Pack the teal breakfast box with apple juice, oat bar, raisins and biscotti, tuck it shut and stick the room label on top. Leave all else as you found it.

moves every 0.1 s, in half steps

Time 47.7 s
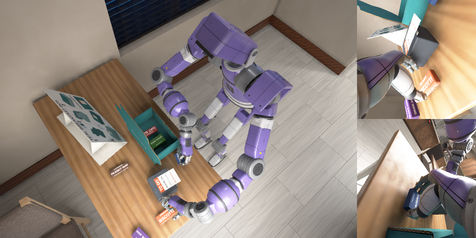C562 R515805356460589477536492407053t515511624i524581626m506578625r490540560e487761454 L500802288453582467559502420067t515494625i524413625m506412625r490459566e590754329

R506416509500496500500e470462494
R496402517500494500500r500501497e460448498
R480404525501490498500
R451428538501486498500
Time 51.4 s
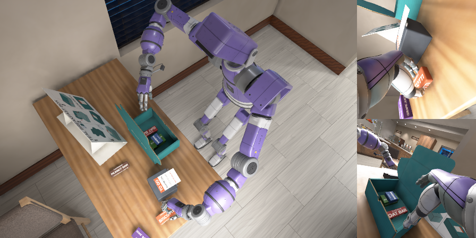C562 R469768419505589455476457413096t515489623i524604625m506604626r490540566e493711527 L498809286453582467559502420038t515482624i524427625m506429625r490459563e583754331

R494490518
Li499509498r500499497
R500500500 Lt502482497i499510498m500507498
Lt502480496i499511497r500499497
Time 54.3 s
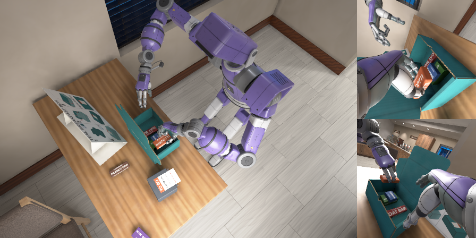C562 R468767421506589455475457413096t515489623i524604625m506604626r490540566e495710529 L491782376454582466561501421038t515482624i523427625m506430625r490457556e588773348

L440510595e425516564
L436530582e438514564
L432548567
L435568540
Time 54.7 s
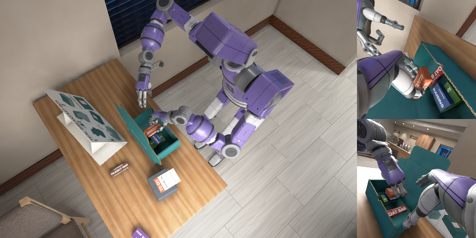C562 R468767421506589455475457413096t515489623i524604625m506604626r490540566e495710529 L478787393454582465562501421038t515482624i523427625m506430625r490457556e574775361

L442580520502500501500
L459570505
L474552501
L487538498
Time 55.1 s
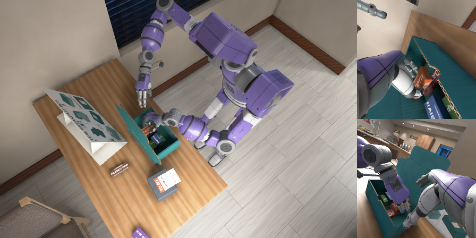C562 R468767421506589455475457413096t515489623i524604625m506604626r490540566e495710529 L468800396454582466562502421038t515482624i523427625m506430625r490457556e571776366

L494530498
hold
L501506498
hold
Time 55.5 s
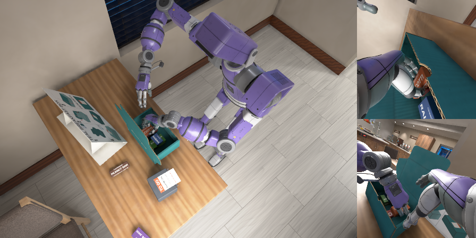C562 R468767421506589455475457413096t515489623i524604625m506604626r490540566e495710529 L468804396454582466561502421038t515482624i523427625m506430625r490457556e571776367

hold
Lt501484497i500509498m500506498
L500500500t500494499i500503499m500502499
L500498500t500501500i500499500m500499500
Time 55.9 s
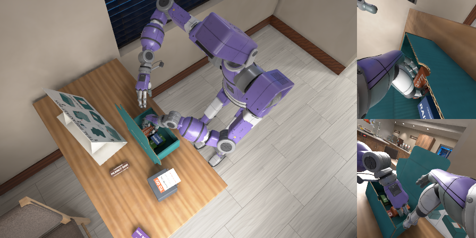C562 R468767421506589454475457413096t515489623i524604625m506604626r490540566e495710529 L468804396454582466561502421039t514482624i524427625m506429625r490457556e571776367

L500494500i499499500m500499500
L505482503t500502500i499499500m500498500
L513466507t500502500i500498500m500497500
L524444497t500506500i500494500m500492500r500501501
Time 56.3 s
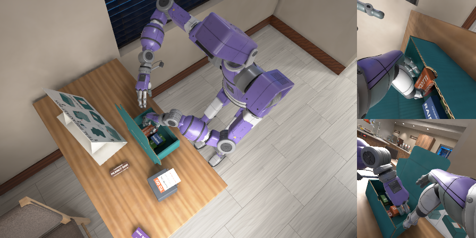C562 R468767421506589454475457413096t515489623i524604625m506604626r490540566e495710529 L469799397454582466561502421044t514484624i524424625m506427625r490457556e571776367

L534426483501498498500t500510500i500489500m500487500r500501505
L544428453507490500500t501514500i500485500m500483500r500501505e523488450
L546442425516484502500t501516500i500484500m500482500r500501505e540484430
L545460406520482502500t501516499i500483499m500482500r500501505e554484431
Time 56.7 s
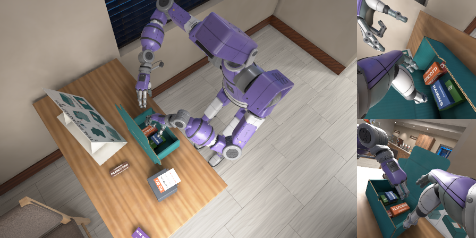C562 R468767421506589454475457413096t515489623i524604625m506604626r490540566e495710529 L478786386455584469567508426079t515501624i524406626m506407625r490459562e576774357

L543472398522482501500i500489500r500501505
L545478399520482502500i500493500
L550482398520480502500
L561482404523478502500m500499500
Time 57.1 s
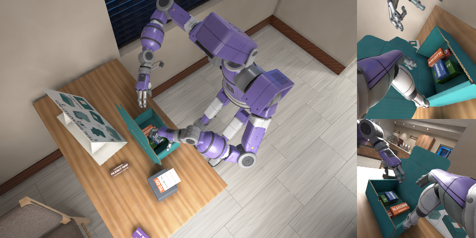C562 R468767421506589454475457413096t515489623i524604625m506604626r490540566e495710529 L488782365458587476576520438096t515509623i524398626m506398625r490459566e590772346

L572486413528474503500
L584490430537468504500
L593494449541462505500e617502512
L598498466544460504500e620504532
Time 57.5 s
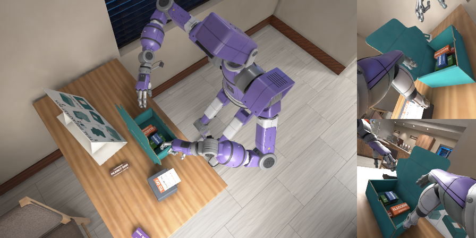C562 R469767421506589454475457413096t515489623i524604625m506604626r490540566e495710529 L506780353459591490587535465096t515509623i524399626m506397625r490459566e612770343

L598502476544460504500
L588506477539464503500
L577510474530472502500
L554512472519482501500
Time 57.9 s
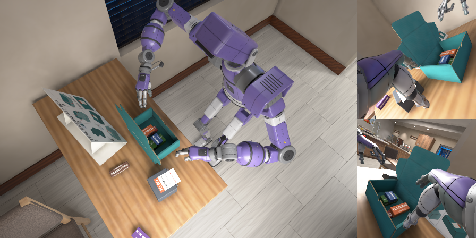C562 R469767421506589454475457413096t515489623i524604625m506604626r490540566e495710529 L524781348457590503590543495096t515509623i524399626m506397625r490459566e635768351

L531512473510490500500
L513508482
hold
hold
hold
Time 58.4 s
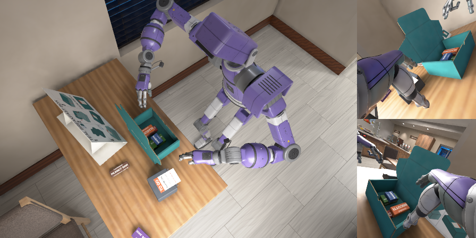C562 R468767421506589454475457413096t515489623i524604625m506604626r490540566e495710529 L526782345457590505590543499096t515509623i524399626m506397625r490459566e640766352

B499498500
B497493501
B493485501
B490477502
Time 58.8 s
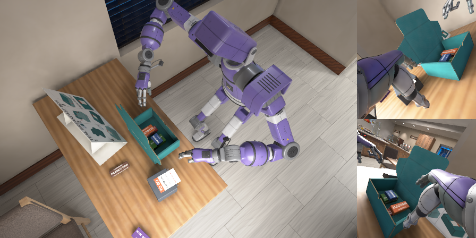C562 R468767424506589455475458413096t515489623i524604625m506604626r490540566e494710531 L525782349457590505590543499096t515509623i524399626m506397625r490459566e639766355

B487471502
B486468503
B485467502
B486467502
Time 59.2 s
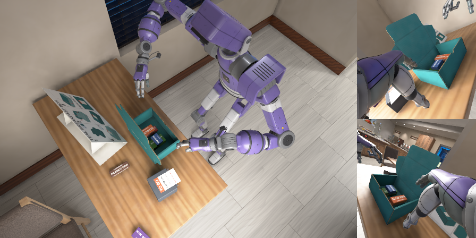C562 R464767438507589455476457413096t515489623i524604625m506604626r490540566e490710544 L523782363457590504590543500096t515509623i524399626m506397625r490459566e636766369

B487471502
B489476502
B492483502
B496490501
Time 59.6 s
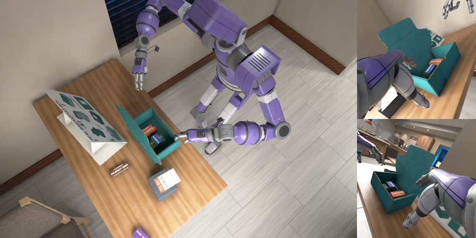C562 R462767447507589454476457413096t515489623i524604625m506604626r490540566e487710555 L521782372457590504590543500096t515509623i524399626m506397625r490459566e634766380

hold
hold
hold
hold
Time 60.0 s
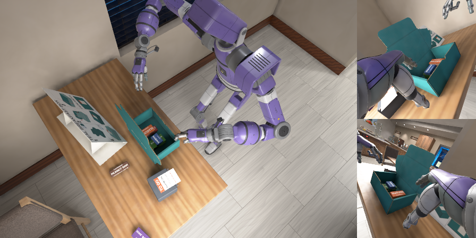C562 R462767447507589455476457413096t515489623i524604625m506604626r490540566e486710555 L521782372457590504590543500096t515509623i524399626m506397625r490459566e634766381

hold
hold
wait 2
Lt500501500
Li499497499m500499500r500501506
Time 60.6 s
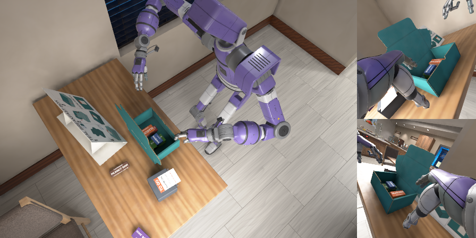C562 R462767447507589455476457413096t515489623i524604625m506604626r490540566e486710556 L521782372457590504590543500096t515509623i524399626m506397625r490459566e634766381

Lt500502500i498496499m499498500r499498528
Lt500502500m498497500r498469552
Lt500502500r498441548
Lr499442527
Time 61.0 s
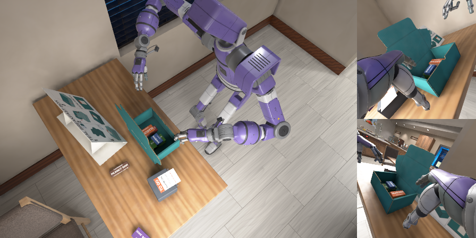C562 R462767447507589455476457413096t515489623i524604625m506604626r490540566e486710556 L521782372457590504590543500096t515512623i522395624m504394625r488421622e634766381

Li499499500r499462505
Lr500483498
hold
Lr500496499
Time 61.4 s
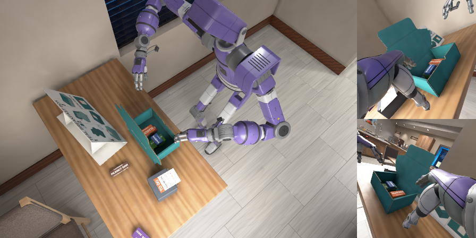C562 R462767447507589455476457413096t515489623i524604625m506604626r490540566e486710556 L521782372457590504590543500096t515512623i521396625m504394625r488394621e634766381

Ri499500500r500500502
Rt500499500i498501500m500501500r500499516
Ri497501500m499502500r498513542
Rt500499500i498501500m498502500r498543553
Rt500499500r497559539
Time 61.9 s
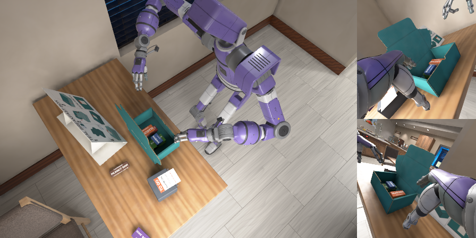C562 R462767447507589455476457413096t515488623i522605624m505606626r488551607e486710556 L521782372457590504590543500096t516512623i521396625m504394625r488393621e634766381

Rr499554515
hold
Rr500513498
hold
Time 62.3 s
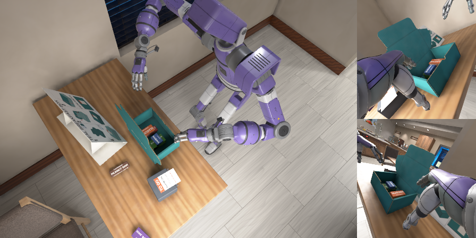C562 R462767447507589455476457413096t515488623i521606624m504606626r487605622e486710556 L521782372457590504590543500096t516512623i521396625m504394625r488393621e634766381

hold
hold
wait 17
R492500494503506492500t500505501i500496501m500499500r500499500 L500498493508496503500t499495501i500501500m500501500r500502500
R484500488509512482500t500511501i500490501m500493500r500493500 L501496486516490505500t499489501i500507501m500507500r500507500
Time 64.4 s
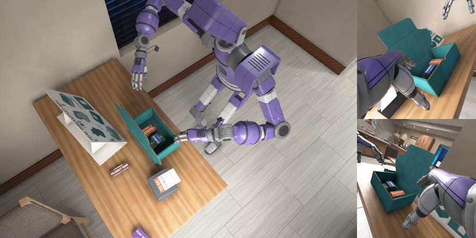C562 R461767447508589455474458413096t515489623i521605625m504606626r487606622e486710555 L521782372457590505590543502096t515511623i521396625m504394625r488394621e634766381

R476500482511518471500t500516501i500486501m500488500r500488500 L501492478524486508500t500485501i500511500m500512500r500512500
R469500477514524463500t500514501i500488500m500489500r500488500 L502490474530482510500t500487500m500512500r500512500
R465500474517530460500t500513500i500489500m500489500r500488500 L501490468535480510500t500488500i501504498m500512500r500512500
R463500473518532459500t500513500i500489500m500488500r500488500 L497488463536478512500t500487500i500506499m500512500r500512500
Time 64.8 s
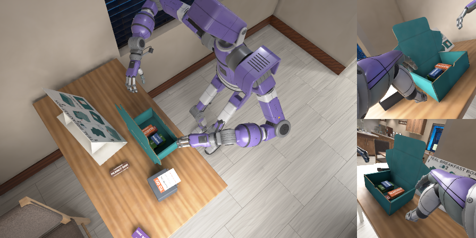C562 R456767443523589462453476415070t515506625i521589625m504593626r487592622e481714550 L521780367450585518586546522071t515494624i521408625m504408625r488408621e635767383

R463502473516532457500t500512500i500488500m500488500r500488500 L489486455538478513500t500486500i500511500m500512500r500512500
R461502472518532456500t500511500i500488500m500488500r500488500 L483484448541478512500t500487500i500513500m500512500r500512500
R460502473516532457500t500509500i500489500m500488500r500488500 L477484446539478511500t500491500i500512500m500512500r500512500
R459500475512534459500t500502500i500495500m500489500r500493500 L476484445539476511500t500499500i500512500m500510500r500510500
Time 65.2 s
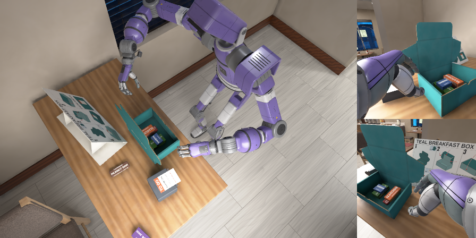C562 R449767437542584465432504427041t515520625i521574626m504578626r487577622e474719541 L517776358439573531577543547042t515479624i521421625m504423625r488423622e631770384

R458498476499534467500t500502500i500496500m500494500r500495500 L473484445538476513500t500498500i500505500m500505500r500505500
R455498477489534475500m500499500r500497500 L471482444538476513500i500505500m500503500r500503500
R451500479477536483500t500508498i500494499m500499499 L467482444538478513500t500496499i500501500
R449500478467540491500t500500499i500499500m500499500 L465484442538478513500t500499500i500502500
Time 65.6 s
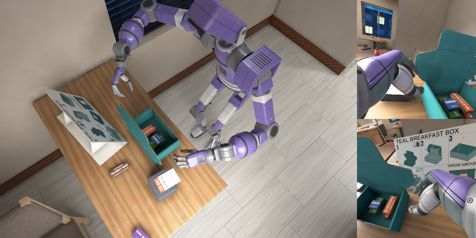C562 R440767432548572449418515445034t515523624i521569625m504572625r487572622e471722537 L511772347428558539564533569033t515477624i521429625m504429625r488429622e622773383

R448500479462542494500t500506499i500497499m500496499 L465484442539476511500t500496500i500502500m500501500e441518499
R453500480462542494500t500498501i500503500m500499500 L466484448537476510500t501491498i500506499m500503499
R459502482464538496500 L468486456535478510500t500501500i501500500m499500500
R470500480468532496500 L473490465528482509500t500503500i500499500m500499500
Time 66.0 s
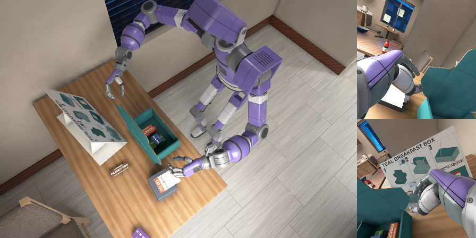C562 R429766426531553421406508467031t515524624i521569625m504570625r487571622e472725537 L503768336418541540550517585024t516471623i521433625m504431625r488429622e610776382

R478498476467528498500 L476490472526484509500
R484500471463524500500 L475490477524486508500
R488504476466520502500 L473494485521486505500i500499500
R495504486474514501500 L475494497516488505500
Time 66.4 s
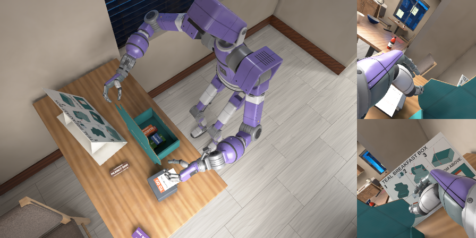C562 R426765421519535408402503481032t515523624i521570625m504570625r487571622e477741534 L498766331412530538541505591031t515476624i521430625m504429625r488429622e603778383

R502502494484508501500 L482496504509492504500
hold
R501500498497502500500
hold
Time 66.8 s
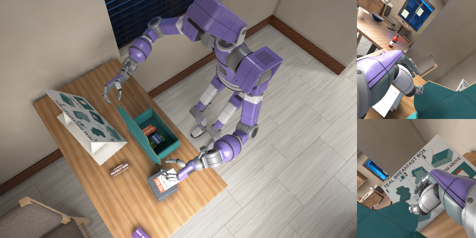C562 R426765420514526404401500486032t515523624i521570625m504570625r487571622e481748533 L495765331410526535537500593032t515476624i521430625m504429625r488429622e600779385

hold
L500500500
Le515492486
Le540476462
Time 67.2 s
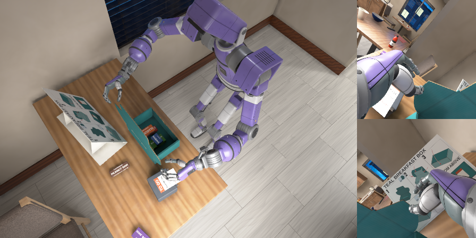C562 R426765420514526404401500486032t515523624i521570625m504570625r487571622e481749533 L495765331410526535537500593032t515476624i521430625m504429625r488429622e601778384

Le556460444
Le558452438
Le548448441
Le540446445
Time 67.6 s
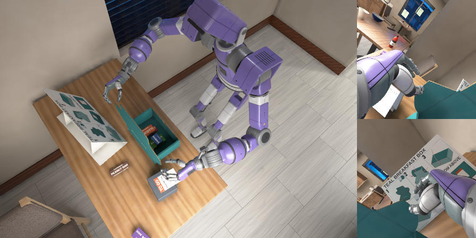C562 R426765420514526404401500486032t515523624i521570625m504570625r487571622e481749533 L495765331410526535537500593032t515476624i521429625m504429625r488429622e612770373

Le532444449
Le525448456
Le518452461
Le515456466
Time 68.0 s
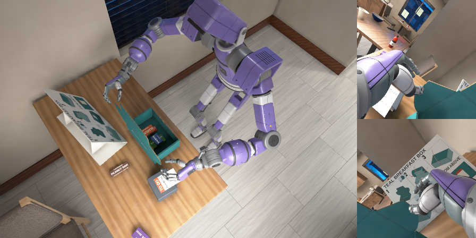C562 R426765420514526404401500486032t515523624i521570625m504570625r487571622e481749533 L495765331410526535537500593032t515476624i521430625m504429625r488429622e617759364

Le510460470
Le505466476
Le505468479
Rt500501500m500499500r500499500 Lm500501500r500501500e503472482
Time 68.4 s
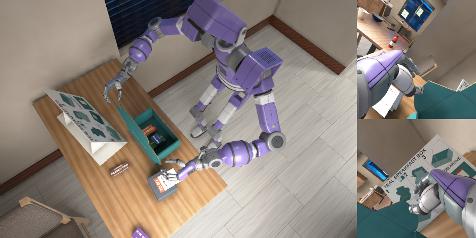C562 R426765420514526404401500486032t515523624i521570625m504570625r487571622e481749533 L495765331410526535537501593032t515476624i521429625m504429625r488429622e619752358

R506502492t500505500i500496500m500496500r500495500 L495502506t500496500i500504500m500505500r500505500
R514500481 L488502513
R521502471t500505500i500496500m500496500r500495500 L481502523i500504500m500505500r500505500
R526500467t500504500i500496500m500495500r500495500 L475500531t500497500i500504500m500505500r500505500
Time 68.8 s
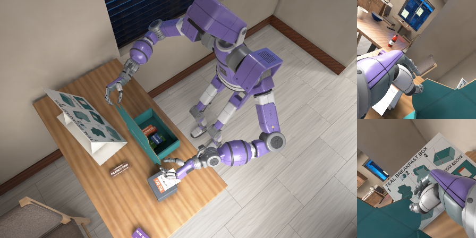C562 R428765416514526404401500486024t515528624i521567625m504567625r487566622e482752531 L493765334410526535537500593024t515473624i521433625m504434625r488434622e617752358

R525500469t500504500i500496500r500495500 L476500532t500497500i500504500m500505500r500505500
R522498474t499504500i500496500m500495500r500495500 L480498527i500504500m500505500r500505500
R513500482t499504500i500496500m500495500r500494500 L487500518t500497500i500504500m500505500r500505500
R508500489t500504500i500496500m500495500r500499500 L492500511t500497500i500504500m500505500r499500500
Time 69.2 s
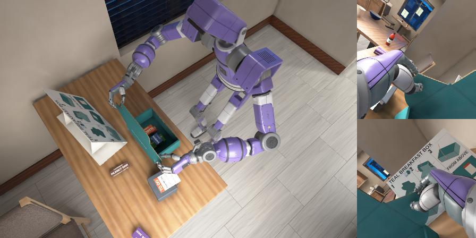C562 R432765411514526404401500486014t515533624i521562625m504561625r487561622e483757527 L489765339410526535537500593016t515470624i521438625m504440625r488440622e614757361

Rt500505500i500496500m500495500 Lt500496500i500505500m500505500r500499500
Rt500505500i500496500m500495500 L499500502t500496500i500505500m500505500r500498500
R506500502500502500500t500505500i500496500m500495500 L504502505500498500500t500496500i500505500m500505500
R514500508500506500500t500500499i500496500m500499500 L509502512502496501500t499496500i500505500m500501500
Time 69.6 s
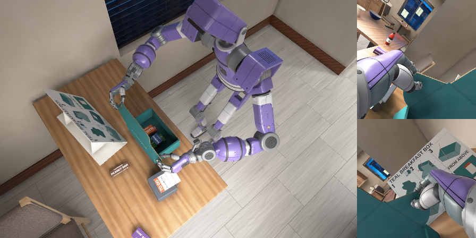C562 R433765411513526404401500486005t515537625i521557625m504556626r487562622e484758527 L489765340410526535536501593006t516465624i521444625m504445626r488439622e614758362

R520502510500508500500i500495500m500500499 L514500518502492501500t499496500i500505500m500499499
R523500509500508500500i500495500 L516500519500492500500t499500500i500502500m500502499r500501500
R524500508500510500500t500501500i500498500m500498499r501499499 L513500519500490500500t501496499i500502499m500506498r500502499e510524527
R522500507500512500500t501506499i499499499m500497499r501498499 L512500521500488500500t502491496i500505497m500508497r500503499e504528532
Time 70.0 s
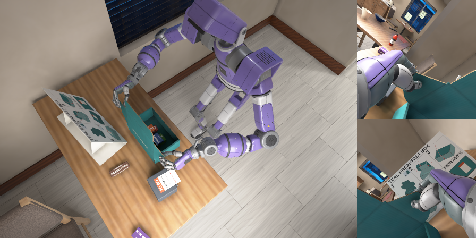C562 R437765413508526404400500492004t515536624i521553626m504557625r487562622e491764527 L492765343408526530531500595003t514464624i521447625m504445626r487439622e616763367

R526502505500518500500t502512497i499496498m500496499 L511500525500482500500t503487495i499506497
R528500503500526500500t502514495i499494497m500495498 L509500529500474500500
R530502500500532500500t502512496 L506500529500468500500m501507497
R532500496500534500500i500492496m500493497r500498499 L504500532502466501500t503490497i500506498m501508497
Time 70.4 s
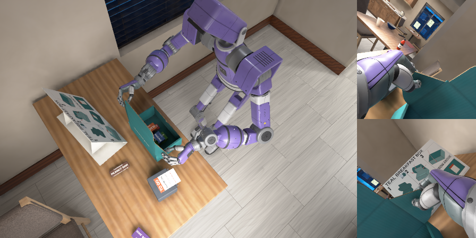C562 R442765414491526404400500509000t514541623i521554625m504556626r488562622e503775522 L494765347405526514514501599000t515461623i520448625m504445626r487440621e614774380

R533500492498536499500t502509497e588558428 L500500534502466501500
R533500489498536499500m501493497 L497500535502466501500
R532502486500534500500i499491497e578536424 L494500535500466500500t502492498i499508497e444538586
R531502485500534500500e563524432 L492502534500466500500e447524568
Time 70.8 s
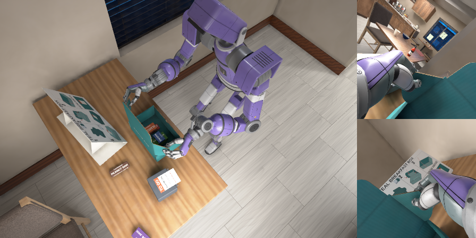C562 R447765413468526409406500533000t515541623i522554625m504555625r488560621e520785508 L495765353404526490490500599000t515460623i521447625m504446626r488441621e605784399

R525500486499524502500e540514452 L491500526500474500500e461514543
R512500491499510502500 L492500514
R505502494500502500500
hold
